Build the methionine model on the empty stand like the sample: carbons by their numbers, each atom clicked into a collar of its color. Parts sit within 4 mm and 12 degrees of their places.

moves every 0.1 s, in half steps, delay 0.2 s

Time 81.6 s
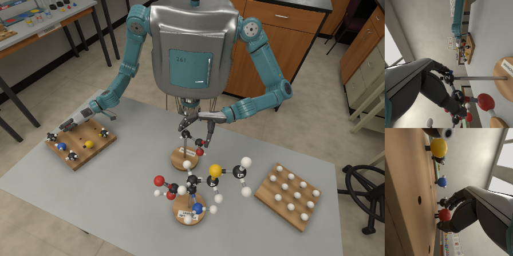C550 R371676399420560495473456414043t515518625i523575626m507576626e423659495 L512646366449557436586536463096t515512623i524395624m507395625e611640431

Rt500506500i500494500m500494500 Lt500498500i500504500m499500500
Rt500501499i500498499m500499499 Lt501488502i499501501m500502501
Rt500505499i500497499m500497499 Lt502473503i499507503m500508501
Rt500508498i500496499 Lt502459500i498516504m500518500
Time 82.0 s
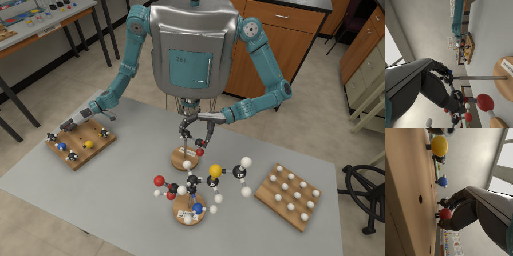C550 R370677399420560495473456414031t515524625i523569626m507570626e423659495 L512646365449557436586536463090t514506624i524402625m506401625e610640430

Rm499497499 L497500501t503459498i498521503m500521499
R500500500m499497499
Ri499496499m500496499
hold
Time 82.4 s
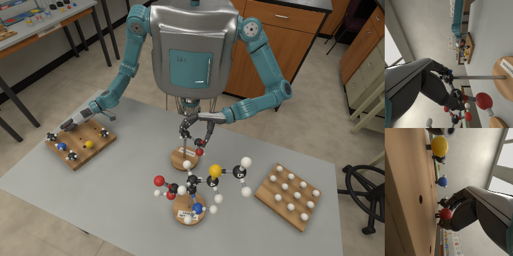C550 R370677399420560495473456414029t515525624i524568625m507569625e423659495 L512646366449557436586536463086t514501625i525401626m506400626e610640431

Ri499495499
Rt501507498
hold
hold
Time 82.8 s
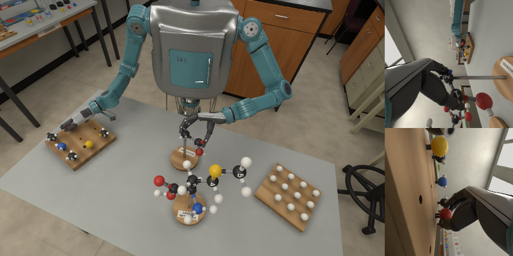C550 R371676399420560495473456414028t515525624i523568625m507569625e423659495 L512646365449557436586536464085t514501625i525401626m506401626e610640430

hold
Li497519502
Lm501520499
hold
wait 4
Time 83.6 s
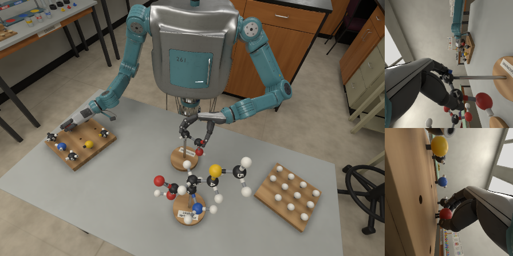C550 R370676399420560495473456414028t516525624i523568625m507568625e423659495 L512646365449557435586536464085t514501625i524401626m506401626e610640430

hold
hold
Li496520502
hold
hold
hold
hold
hold
hold
hold
hold
hold
hold
hold
Lm502520499
hold
Lt504461497
hold
hold
hold
hold
hold
hold
hold
hold
hold
hold
hold
hold
hold
hold
Li496520502
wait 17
R500476500 Lt503472500i497514502m501514500
R499452497499498497500 Lt501492501i499504501m500504500
R499438487501494488500 Lt500501500i500499500m500499500
R501440474502488480500e448478481 Lt500501500i500499500m500499500
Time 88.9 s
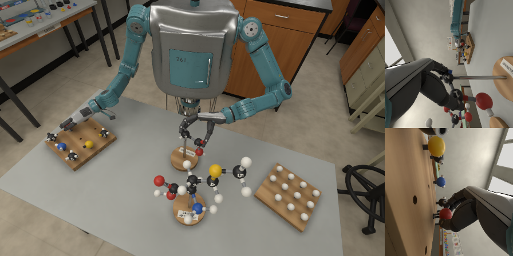C550 R371673399420560495473456414028t516525624i523568625m507568625e423659495 L512646365449557436586536463086t514501625i524401626m506401626e610640430

R520442446501478471500e438474459 Lt500501500i500499500m500498500
R540446421501472467500 Lt501501500i500498499m500498500
R565454406504468466500 Lt501503500m500496500
R582462403504466469500 Lm500497500
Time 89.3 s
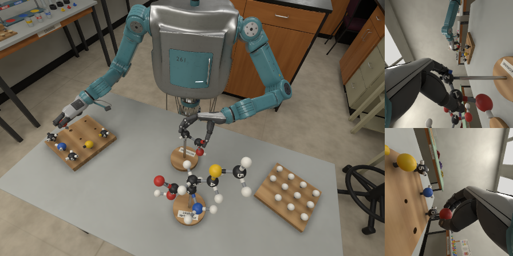C550 R373662391432572487476461411028t516525624i523568625m507568625e413655491 L512646366449557436586536463091t514504625i525399626m506398626e610640430

R595466408503466475500 L505496503t500501500i500497499
R602466413502468480500 L509492508
R609466420503468482500 L511490512i499496499
R612464427503468482500 L511488512t500501500
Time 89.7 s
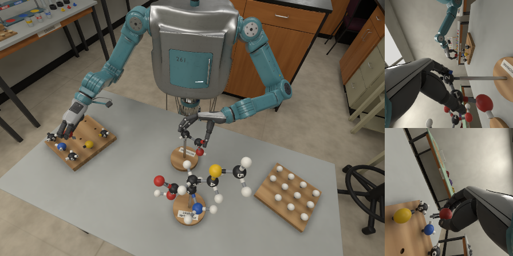C550 R391654371452584475491467406028t516525624i523568625m507568625e407651473 L512645366449557436586536463095t515507625i525399626m506395626e611640431

R614462433503466485500 L511488512t500503499i500497499
R618460438502466490500 L509488511t500504499
R621458448501466491500 L511490512498502496500m501499500
R624456455503466492500 L512488511496504495500i500499500
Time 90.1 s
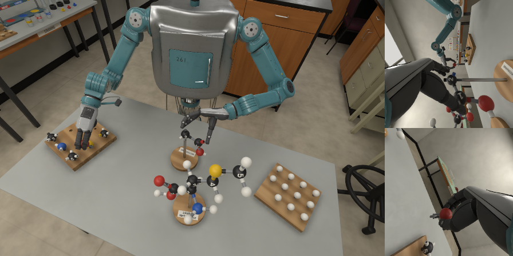C550 R415646355468589468510470405028t516525624i523568625m507568625e411649454 L515643369449557436586536464096t515509624i524396625m506395626e613638432

R625456460503466495500 L516488509493504493500t501502500
R626456466502466497500 L518488505491506492500
R629456472501466498500 L522488503490508490500
R631454479502464501500 L526488501490510490500
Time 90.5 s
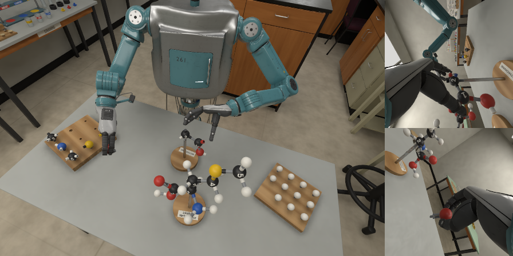C550 R442638345480591464531471409028t516525624i523568625m507568625e419644439 L518641371450556435586531460096t515511623i524396625m507394626e616636433

R633456487502464504500e546458444 L529486501488510489500
R634458493501462506500e533446445 L534486500486512488500
R634460500502462508500t499507499m500496498e516430445 L542486500483514486500
R636462507502460511500e510416444 L547486499481516485500
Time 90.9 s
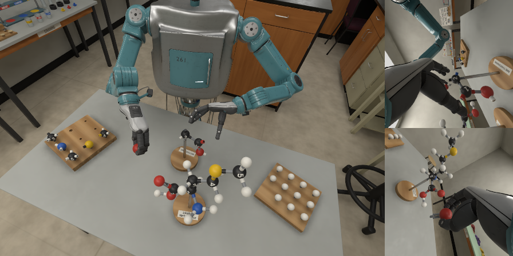C550 R470628341488591461554473420028t516525624i523568625m507568625e429636426 L523638371449555434585521452096t516512623i524396625m507394626e620632433

R636470514503460514500e528418449 L550486501481518485500
R634476520502458518500 L553488505481520485500
R637482527503456524500 L553488508480520484500
R636492531502454528500 L554490510480520484500
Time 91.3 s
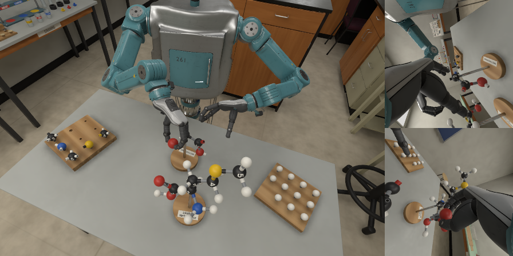C550 R498621343490591460576481438028t514524624i523567625m507568624e434620414 L533635371446551433580505440096t516512623i524396625m507394626e625627434

R625504533502454533500t502508499e581430478 L551490511480520486500
R609516532501458537500e569418485 L548492511482520487500
R582530530500464539500e565424491 L541494511484520489500
R558542525500468539500e556442500 L534496511485518490500
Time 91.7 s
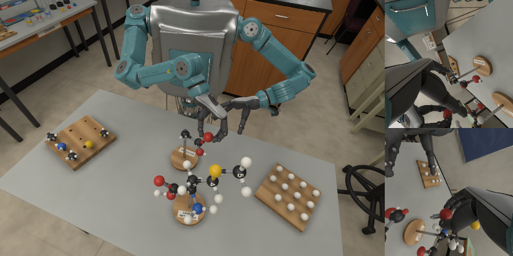C550 R525620349483589457594502466028t515524624i523567625m507568624e452607408 L544633373442547434570487429096t516512623i524396625m507394626e630621438

R526548523500476534500e535464502 L528498509487514491500
R498550520499484529500e512480501 L522500508488512492500
R479548520501490520500e484492499 L515498506490512493500
R470542518500494510500e467496494 L509500504492510494500
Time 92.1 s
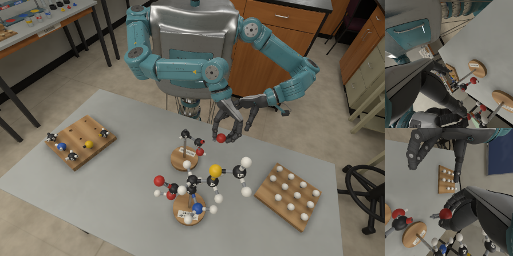C550 R535629354469582453595528486028t516524625i523567625m507568624e463595407 L551632375437545436560475424096t516512623i524396625m507394626e634618441

R478526511 L504500501493506495500
R489508505502498501500
R499500502502500501500
L502500501
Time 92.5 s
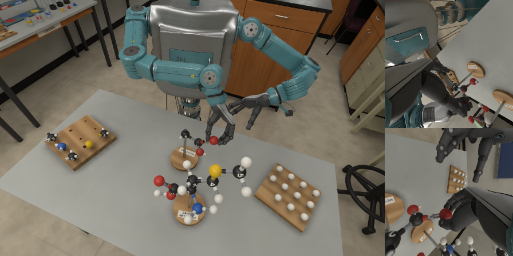C550 R530636357465580451593534489028t516524625i523567625m507568624e459594407 L552631376435543438554468422096t516512623i524396625m507394626e634616442

hold
hold
hold
R500500500502500501500
R499502502504498501500e498488499
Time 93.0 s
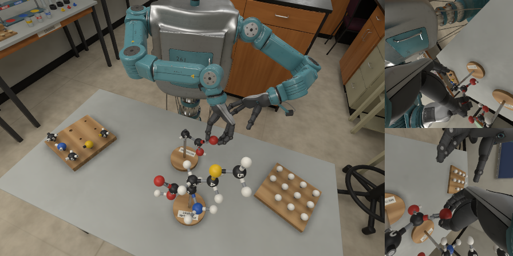C550 R530636357465580452593535489028t516524625i523567625m507568624e459594407 L552631376435543438554468422096t516512623i524396625m507394626e634616442

R497502501e493486500
R494502501e494488498
R496502502e493492500
R496504502
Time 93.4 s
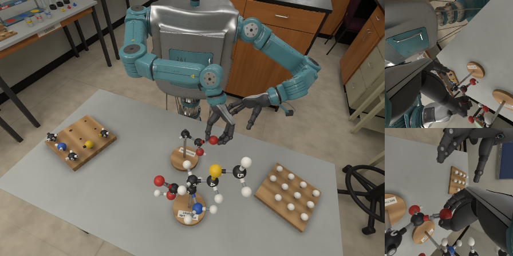C550 R530636357465581453593535491028t516524625i523567625m507568624e459592406 L552631376435543438554468422096t516512623i524396625m507394626e634616442

R496506502
R493508503
hold
Rt500508498m500498500
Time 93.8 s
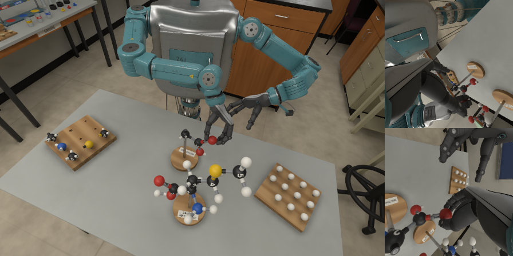C550 R529637358465581453593535491028t516524625i523567625m507568624e458591406 L552631376435543438554468422096t516512623i524396625m507394626e634616442

hold
hold
hold
Rt500504499i500498499m500498499
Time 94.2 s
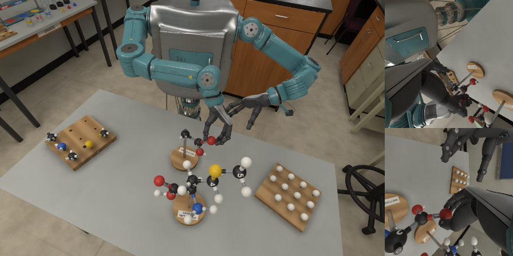C550 R528638358465581453593535491028t515524624i523567625m507568625e457592406 L552631376435543438554468422096t516512623i524396625m507394626e634616442

Rt500499500i500499500m500499500
Ri500501500m500501500
Rt500499500i500502500m500502500
Rt500498500i500503500m500503500
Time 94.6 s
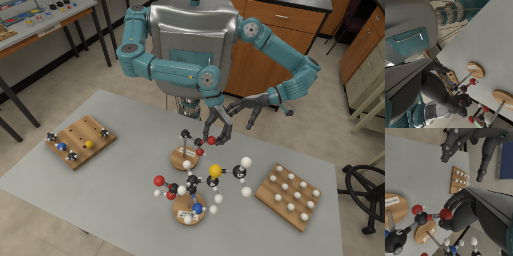C550 R528638358465581453593535491031t515523624i524568625m507569625e457592406 L552631376435543438554468422096t516512623i524396625m507394626e634616442

Rt500497500i500503500m500503500
Rt500495500i500506500m500505500
R501498503
R504490508 L497498501502500497500
R509478511 L496498502505498493500
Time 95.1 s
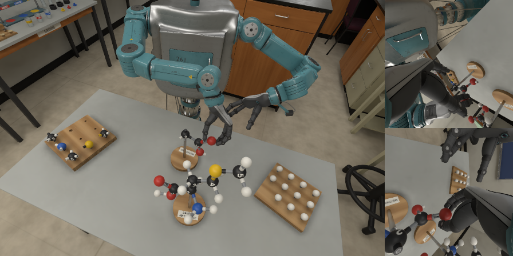C550 R528638358465581453593535491037t515520624i524572625m507573625e457592406 L552631376435543438554468422096t516512623i524396625m507394626e634616442

R511472515e507474500 L492498504505498489500
R509470516501504498500e502464501 L487498505507496486500
R500466514505510493500e493468500 L482500505509496484500
R489460512506516487500 L479502505507494483500
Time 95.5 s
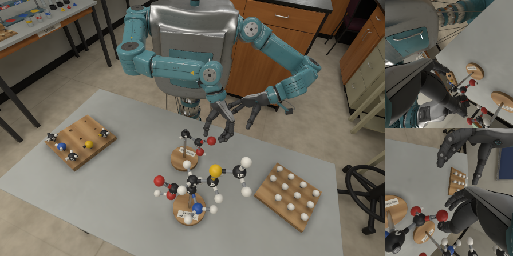C550 R530634360465581453593535491043t515518624i524576625m507575625e458589406 L552631377438548438553468422096t516512623i524396625m507394626e634616440

R469450513510524482500 L474504506506492480500
R449440514512528479500e443492497 L467506506505490479500
R420438513513536475500e414496501 L463508504503488478500
R393440514515540471500e386496511 L464510499500486478500
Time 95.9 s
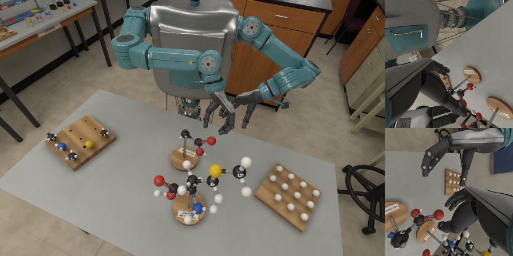C550 R528626363467585460594528482043t515518624i524576625m507575625e453583406 L548632378447558438552465422096t516512623i524396625m507394626e631616434

R374444513516544470500 L461510497499484480500
R363452512517544468500 L459508496496484481500
R357468510519544469500 L461508493495482482500
R353478508518542471500 L461506490491480484500
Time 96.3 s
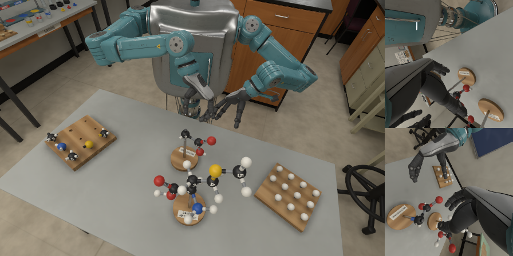C550 R508613367476594477590512458043t515518624i524576625m507575625e431583408 L541634378463566434554458427096t516512623i524396625m507394626e624617425

R353488508518542471500e378520574 L459506489489480488500
R353496508516540470500 L459504489488480489500
R355506506515540471500 L463504487487480491500
R355516506517540473500 L466504489485480494500
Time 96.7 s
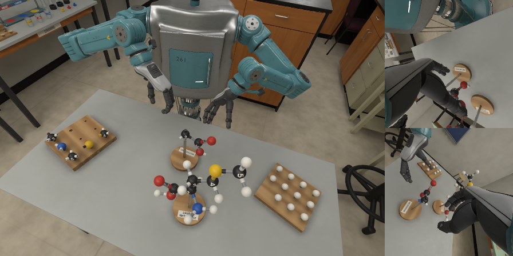C550 R478608369494600493574500433043t515518624i524576625m507575625e405587421 L533636375480565427558447438096t516512623i524396625m507394626e614618416

R355522506517540473500 L471504489485482497500
R355530506514540473500 L474504492488484499500
R357538506514538473500 L477506491488488499500
R360544505515538474500 L482508490490488500500
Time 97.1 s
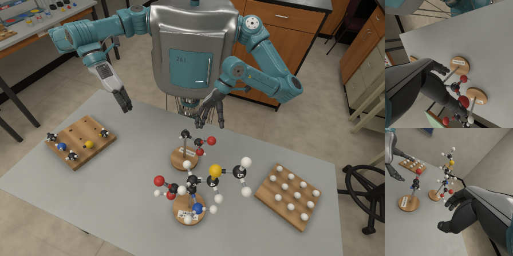C550 R449611372515599503551495414043t515518624i524576625m507575625e386593441 L526636373495558419563439452096t516512623i524396625m507394626e605620410

R361552504515538474500e471502580 L488508492490490500500
R366558504514538473500e479496566 L490506493491492503500
R368566504514538473500 L492508494491492503500
R371572503514538473500 L494508491493494503500
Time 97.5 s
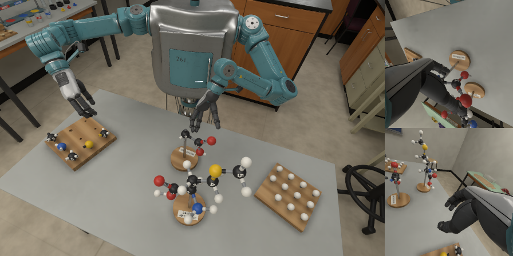C550 R420619373535593506525497403043t515518624i524576625m507575625e377595460 L523637371502551414567436463096t516512623i524396625m507394626e600622409

R376580504515538474500 L497510486497496501500
R380586505515538474500 L500510486
R386592503514538473500 L501506491
R394598502514538473500 L501502496
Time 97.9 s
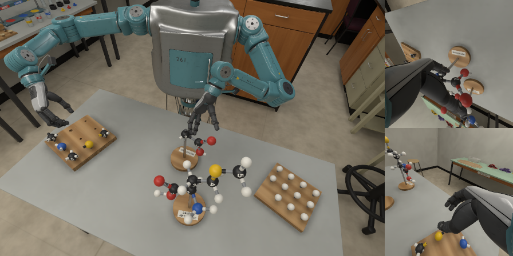C550 R393634374555584503497505400043t515518624i524576625m507575625e375597468 L522639369505547412570435469096t516512623i524396625m507394626e599624409

R407602501515538474500
R421602499514538476500
R445592498512534479500
R471578497511528481500
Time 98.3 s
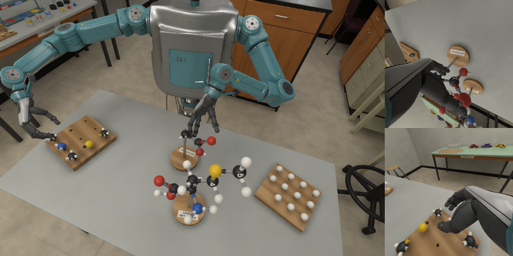C550 R372653374570571494473518405043t515518624i524576625m507575625e378605462 L522640367505547412569435469096t516512623i524396625m507394626e599624409

R495560497509520487500
R512542494506514492500
R511524495502508497500
R504508498501504498500
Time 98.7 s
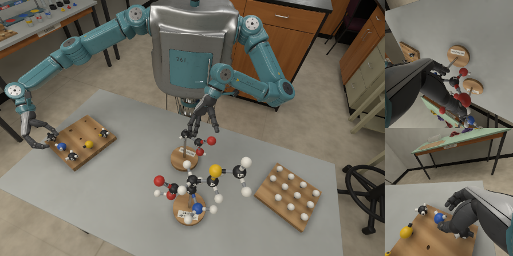C550 R365669374577561484458530414043t515518624i524576625m507575625e384614453 L522640367505547412569435469096t516512623i524396625m507394626e599624409

R501500498
hold
hold
hold
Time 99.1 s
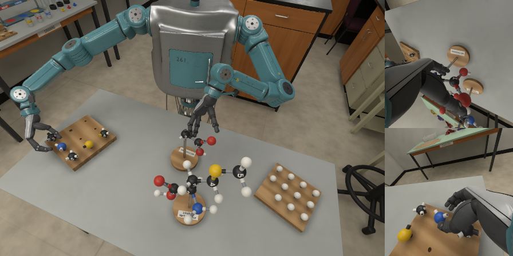C550 R366672373578560481455532416043t515518624i524576625m507575625e384615454 L522640367505547412569435469096t516512623i524396625m507394626e599624409

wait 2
Re506510499
hold
Re507518500
hold
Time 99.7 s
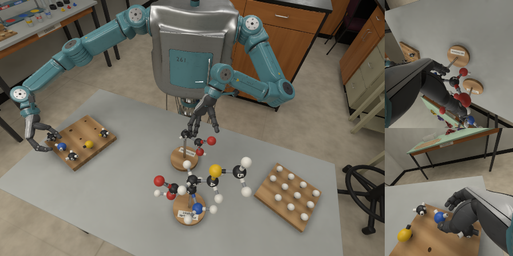C550 R366672373578560481455532416043t515518624i524576625m507575625e384616454 L522640367505547412569435469096t516512623i524396625m507394626e599624409

Re508518498
Rm500501500
Re511518495
Re512518494
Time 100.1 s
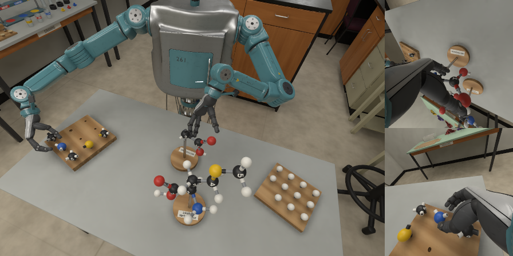C550 R366672373578560481455532416043t515518624i524576625m507575625e386619454 L522640367505547412569435469096t516512623i524396625m507394626e599624409

Re512518494
Re510514492
hold
hold
